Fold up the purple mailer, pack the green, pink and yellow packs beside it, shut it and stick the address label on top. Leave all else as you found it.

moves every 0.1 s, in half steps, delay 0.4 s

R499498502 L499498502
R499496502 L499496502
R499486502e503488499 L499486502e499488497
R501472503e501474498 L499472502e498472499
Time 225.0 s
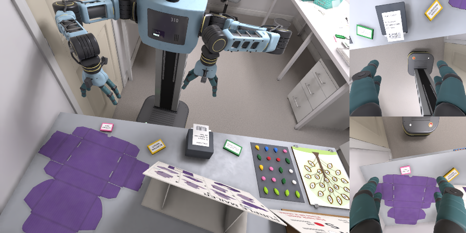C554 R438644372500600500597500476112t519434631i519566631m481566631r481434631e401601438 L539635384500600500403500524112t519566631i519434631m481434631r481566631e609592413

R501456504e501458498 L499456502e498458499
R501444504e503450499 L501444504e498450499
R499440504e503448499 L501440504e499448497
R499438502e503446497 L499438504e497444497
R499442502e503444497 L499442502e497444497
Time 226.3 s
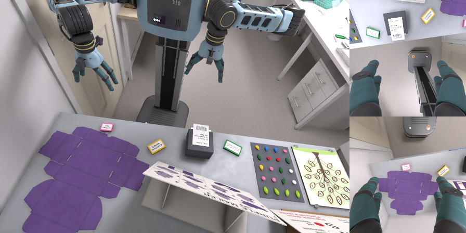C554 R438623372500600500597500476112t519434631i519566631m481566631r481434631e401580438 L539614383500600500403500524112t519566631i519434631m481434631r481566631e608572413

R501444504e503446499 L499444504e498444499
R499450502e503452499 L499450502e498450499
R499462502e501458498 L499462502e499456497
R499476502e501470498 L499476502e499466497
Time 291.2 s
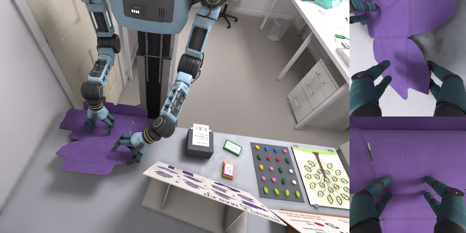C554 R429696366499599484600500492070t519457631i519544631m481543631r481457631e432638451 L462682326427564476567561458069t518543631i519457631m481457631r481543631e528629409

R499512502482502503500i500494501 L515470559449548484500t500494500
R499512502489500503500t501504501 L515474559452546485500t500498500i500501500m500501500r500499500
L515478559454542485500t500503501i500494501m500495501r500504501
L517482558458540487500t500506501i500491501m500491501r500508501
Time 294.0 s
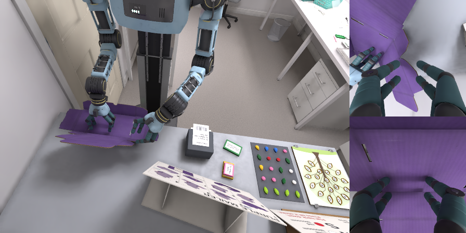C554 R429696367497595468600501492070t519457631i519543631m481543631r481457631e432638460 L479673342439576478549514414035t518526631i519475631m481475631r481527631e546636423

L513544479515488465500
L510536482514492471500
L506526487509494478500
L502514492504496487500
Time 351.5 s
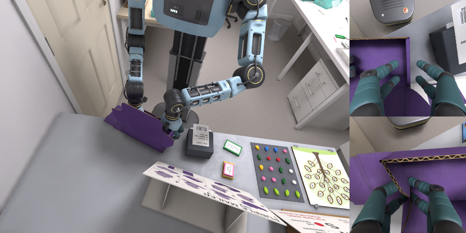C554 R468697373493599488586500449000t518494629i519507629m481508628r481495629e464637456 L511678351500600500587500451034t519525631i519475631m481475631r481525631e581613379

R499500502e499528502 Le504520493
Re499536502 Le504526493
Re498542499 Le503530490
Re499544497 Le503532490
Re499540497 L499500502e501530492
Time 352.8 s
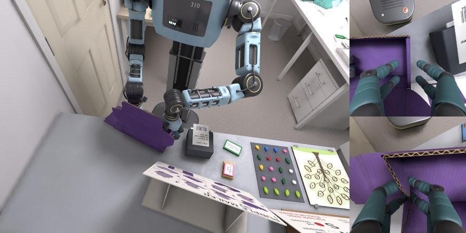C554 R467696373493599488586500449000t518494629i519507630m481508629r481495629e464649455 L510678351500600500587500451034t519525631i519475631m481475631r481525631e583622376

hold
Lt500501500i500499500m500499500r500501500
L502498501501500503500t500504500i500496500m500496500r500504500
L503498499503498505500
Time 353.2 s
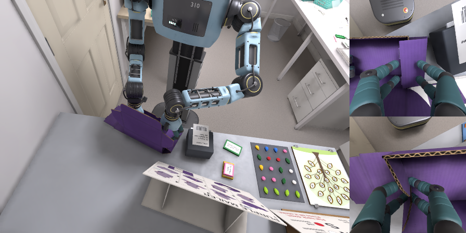C554 R467696373493599488586500449000t518494629i519507630m481508629r481495629e464649455 L510678351500600500587500451034t519525631i519475631m481475631r481525631e583622376

L503496497504498508500t500506500i500494500m500494500r500506500
L503496497504498508500
L503496499504498508500t500506500i500494500m500494500r500506500
L504496499504498508500
L505498497504498508500t500505500i500494500m500494500r500506500
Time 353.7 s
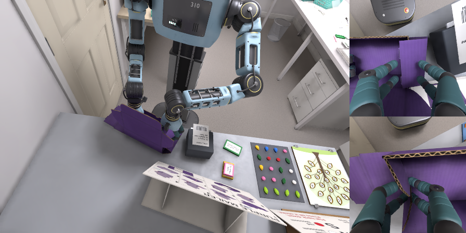C554 R467696373493599488586500449000t518494629i519507630m481508629r481495629e464649455 L511678351498600501587502451040t519528631i519472631m481472631r481528631e583622376

L505498497504498508500
L503498497504498508500t500505500i500494500m500494500r500506500
L503496499504498508500
L503496497504498508500t500505500i500495500m500495500r500505500
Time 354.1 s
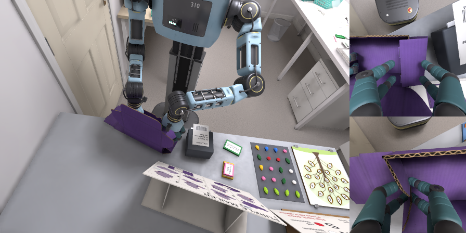C554 R467696373493599488586500449000t518494629i519507630m481508629r481495629e464649455 L511677350494600503588507452051t519534631i519467631m481466631r481534631e585622377

Lt500504500i500496500m500496500r500504500
L505498497505498506500t500505500i500495500m500495500r500505500
L504500499504498508500t500504500i500495500m500495500r500505500
L505504497504498508500t499505500i500495500m500495500r500505500
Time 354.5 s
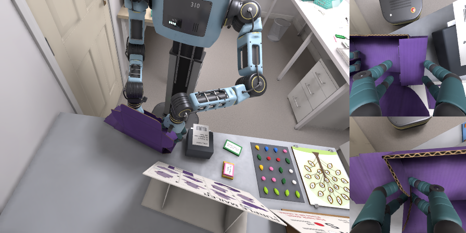C554 R467696373493599488586500449000t518494629i519507630m481508629r481495629e464649455 L511677350489599506588512454062t519539631i519461631m481461631r481539631e587622377

L503510497504498508500t499504500i500495500m500495500r500505500
L504516495504498508500t500505500i500495500m500495500r500505500
L503522497t500504500i500495500m500495500r500505500
L503526497502500507500
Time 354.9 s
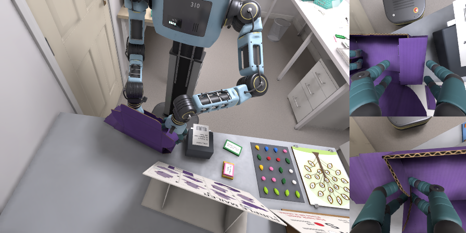C554 R467696373493599488586500449000t518494629i519507630m481508629r481495629e464649455 L512677349485599508588517455072t519544631i519456631m481456631r481544631e589622378

L500532500502500507500r500502500
L499536504504500508500t500499500i500501500m500501500r500499500
L493526508505500510500
L492512512506500514500t500496500i500504500m500504500r500496500
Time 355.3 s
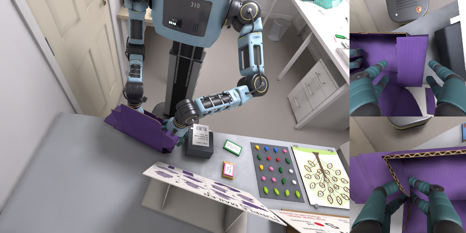C554 R467696373493599488586500449000t518494629i519507630m481508629r481495629e464649455 L512680348482598510587521456082t519550631i519451631m481451631r481549631e590623379

L488498517508500519500t500495501i500507501m500508501r500493501
L487492521508500519500t500495500i500505500m500505500r500496500
L486490523509500518500t500496500i500506500m500506500r500495500
L488492524506500514500t500488499i500518499m500518499r500483499
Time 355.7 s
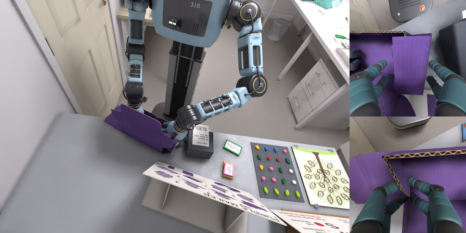C554 R467696373493599488586500449000t518494629i519507630m481508629r481495629e464649455 L512685349477596513586526457082t519549631i519451631m481451631r481549631e590625380

L490492524505500510500t500480498i500531496m500531496r500469496
L493498523t500478497i500533493m500533493r500466493
L493512517493500483500t500487498i500520495m500520495r500477495
L494528511484500465500t500506502i500487502m500486502r500507501
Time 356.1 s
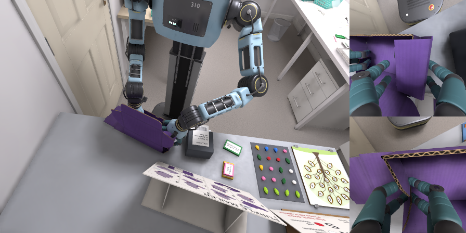C554 R467696373493599488586500449000t518494629i519507630m481508629r481495629e464649455 L509684352466593517583538458071t519544631i519457631m481457631r481544631e593627382

L492536506481500462500t500511503i500478505m500478505r500511502
L494534505486502472500t500509502i500482504m500480504r500509502
L500528500489502482500t500501500i500493501m500493501r500505501
L506524500490500484500t500495500i500502500m500502500r500502500
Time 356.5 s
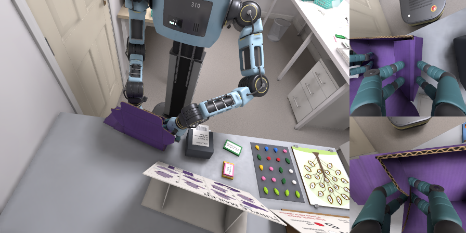C554 R468696373493599488586500449000t518494629i519507630m481508629r481495629e464649455 L509684355468593516584536458021t519524629i519487627m481487626r481525629e594627383

L507520498490500484500t500494499i500510499m500511499r500491499
L507518498492500485500t500495499i500510498r500490498
L507512498492500485500t500495499i500511498m500510498r500488498
L507508498494500487500t500495499i500510498m500508498r500491498
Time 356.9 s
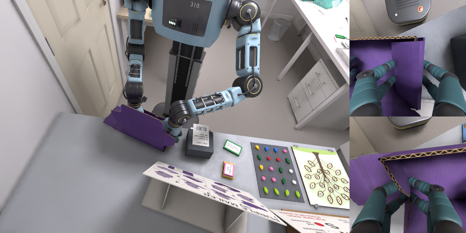C554 R467696373493599488586500449000t518494629i519507630m481508629r481495629e464649455 L509690355484598508588518455049t519533631i519468631m481467631r481535632e587627382

L507504498494500487500t500495500i500508499m500507499r500493499
L507500498495500490500t500496499i500507499m500506499r500494499
L505498497494500492500t500495499i500508498m500507499r500494499
L506498500496500492500t500495499i500509498m500508498r500493499
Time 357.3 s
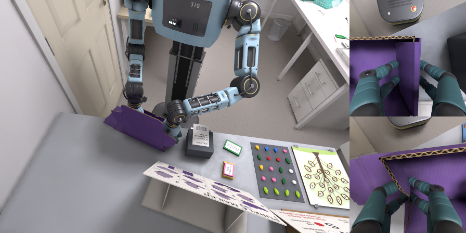C554 R467696373493599488586500449000t518494629i519507630m481508629r481495629e464649455 L510693354493600504589508455035t519527630i519476630m481477630r481526630e584628381

L505498497t500494499i500510498m500508498r500493499
L505496497t500494499i500510497m500509497r500492498
L504496499t500494499i500510497m500509498r500491498
Lt500494499i500511497m500509497r500490497
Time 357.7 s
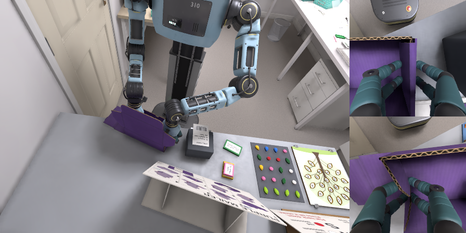C554 R467696373493599488586500449000t518494629i519507630m481508629r481495629e464649455 L511694354499600501589501455023t519521629i519482629m481483629r481519629e583627381

L504498501t500494499i500512496m500510497r500489497
Li500513496m500511496r500488496
Lt500495498i500513494m500511495r500487495
Lt500492498i500514494m500513495r500485494
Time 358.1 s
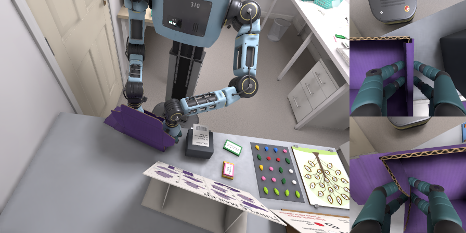C554 R467696373493599488586500449000t518494629i519507630m481508629r481495629e464649455 L512693353500600500589500455011t519515628i519488629m481489628r481515629e582627381

L499500502t500492497i500515493m500514494r500483493
Lt500491497i500517492m500515493r500482492
Lt500491496i500518491m500516492r500481491
Lt500490495i500519490m500517491r500480490
L499498502t500489495i500520489m500518490r500479489
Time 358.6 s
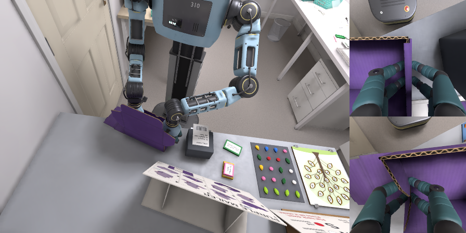C554 R467696373493599488586500449000t518494629i519507630m481508629r481495629e464649455 L512693353500600500589500455005t519512628i519491628m481492628r481512629e583627381

Lt500488495m500519490r500478489
Li500522488m500520489r500477488
Lt500487494i500523487m500521488r500476487
Lt500486493i500524486m500522487r500475486
Li500524485m500522486r500474485
Lt500485492i500525484m500523485r500473484
hold
L499498504
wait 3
Lt500492497i500514493m500513494r500485493
Lt500501500i500501500m500499500r500499500
Lt500502500i500498500m500498500r500502500
Lt500504500i500496500m500496500r500504500
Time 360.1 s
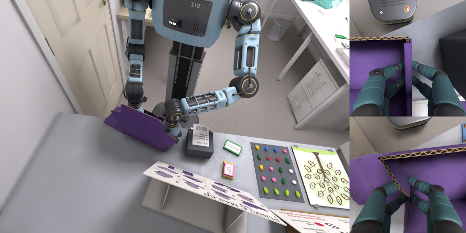C554 R468696373493599488586500449000t518494629i519507630m481508629r481495629e464649455 L512693353500600500589500455003t519511628i519492629m481493628r481512629e583627381

Lt500509500i500488500m500488501r500509500
Rm500472483r500528482 Lt500512502i500485501m500485502r500511501
L500498500t500509502i500488502r500509501
Lr500504501
hold
Lm500498501
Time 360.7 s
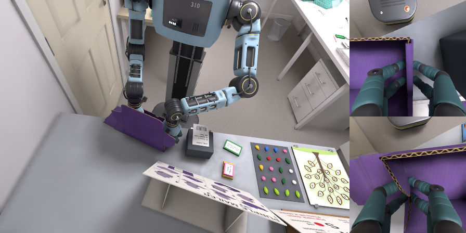C554 R467696373493599488586500449000t518494629i519507630m481508629r481495629e464649455 L512693354500600500589500455013t519516629i519487629m481488629r481517629e582627381

L501482504500498500500
L504450508500496500500
L505424510500494500500
L505416512500494500500
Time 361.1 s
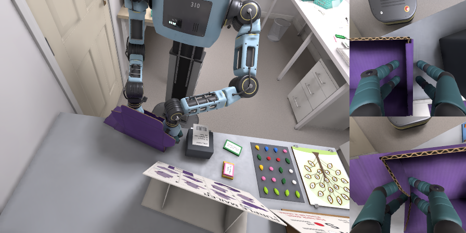C554 R467696373493599488586500449000t518494629i519507630m481508629r481495630e464649455 L512693353500600500589500455033t519525631i519476631m481476630r481525631e582627381

L498432514500494500500
L483460514
L470486514
L464502516
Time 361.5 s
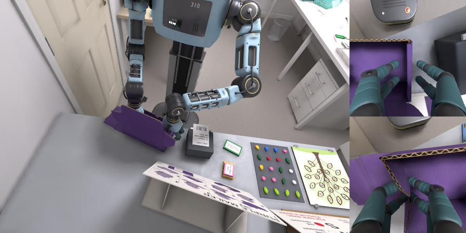C554 R468696373493599488586500449000t518494629i519507630m481508629r481495630e464649455 L512685354500600500590500457033t519525631i519475631m481475631r481525631e584626380

L469510513
L482514509
L492518504
L499520504
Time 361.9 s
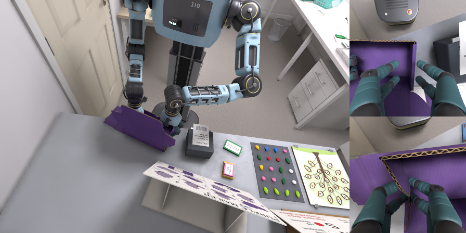C554 R468696373493599488586500449000t518494629i519507630m481508629r481495630e464649455 L509678357500600500591500459033t519525631i519475631m481475631r481525631e584624378

L499520502
L501518503
L502516501r500502501
Lt500502501
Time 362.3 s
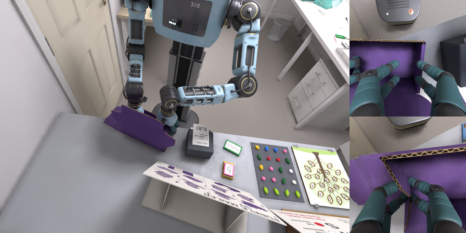C554 R467696373493599488586500449000t518494629i519507630m481508629r481495630e464649455 L506681358500600500591500459033t519525631i519475631m481475631r481525631e580625379

Lt500503501
Lt500504502r500505502
Lt500505502r500506502
hold
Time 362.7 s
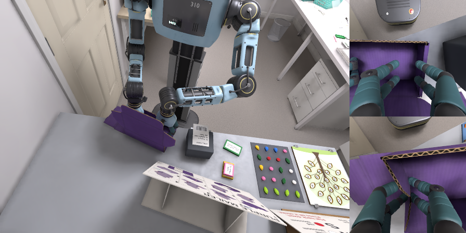C554 R467696373493599488586500449000t518494629i519507630m481508629r481495630e464649455 L506683358500600500591500459031t519522630i519475631m481475631r481522630e579626379

L504500499t500506501r500507501
L505490497r500507501
L507478498t500506501r500508501
L510480495t500506501
Rt501519489m500472481r500528480 L514492496
L511510497t500503500
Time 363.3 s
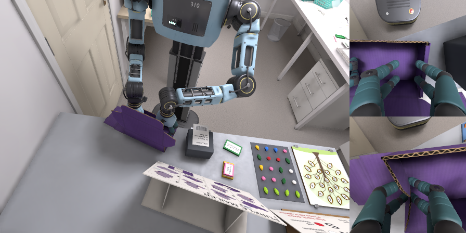C554 R467696373493599488586500449000t518494629i519507630m481508629r481495630e464649455 L506683358500600500591500459031t519523631i519475631m481475631r481522631e579626379

L507522498r500499500
L504522499r500496499
Lr500495499
L504518501r500495499
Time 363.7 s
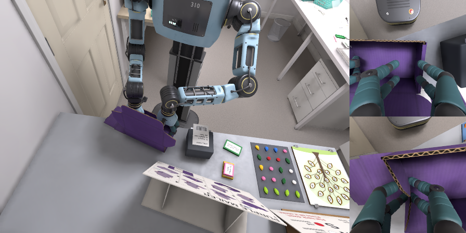C554 R468696373493599488586500449000t518494629i519507630m481508629r481495630e464649455 L507681358500600500591500459034t519526632i519475631m481475631r481528632e580625379

Lt500508502r500494500
Lr500493500
Lt500509502
R499504502504496499500t500510496i500483491m500485492r500515492 L504508501t501514502i500497500m500497500r500495500
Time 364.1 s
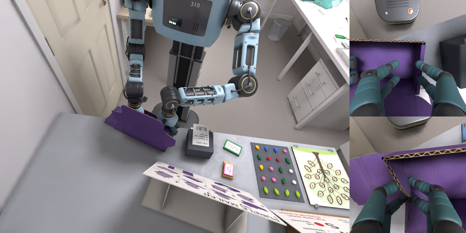C554 R468696373493599488586500449000t518494629i519507630m481508629r481495630e464649455 L507681357501600499591499459031t518522630i519475631m481475631r481529631e580625379

R497502503510490495500t500499500i500499500m500499500r500499500 L504494501t501515502
R497500503518484491500t500498500i500502500m500502500r500498500 L499482502501500503500t501516502i500497500
R497498503518482489500t500496500i500504500m500504500r500496500 L492470504494500505500t500516502
R496488505515486492500t500499500i500501500m500501500r500500499 L481470507487500508500t500508501r500496500
R496470507t500498500i500502500m500502500r500498500 L471480512480500510500t500495499r500501500
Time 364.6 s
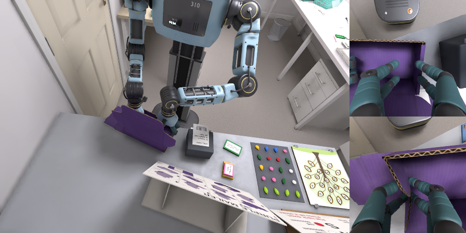C554 R468696373494599489587500450000t517494630i519507630m481509629r481495630e464649455 L507681357501600499591499459032t518523630i519474631m481474631r481529631e580625379

R491448508504496499500t501488501i500511500m500512501r500487501 L464492514477500512500t500491499r500503500
R489430507t501484501i500515500m500514501r500483501 L462500513477500512500t500492499
R487424508500500500500t501488501i500512500m500511501r500486501 L463512505481500508500
R484428510t500490500i500511500m500509501r500488500 L464530493487502506500
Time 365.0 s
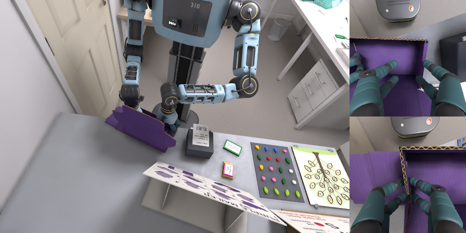C554 R467695373500600499591500458004t517491630i519510630m481511629r481492630e462648451 L505677357498600495591500459049t519538632i519472631m481472631r481525631e581625379

R481444515495500503500t500493500i500508500m500508500r500491500 L468548481495500503500
R476466522492500506500m500506500 L471566474503500499500
R469482530487502506500t500495500i500506500m500506500r500494500 L477570474505500497500
R464490535483502507500 L485564481
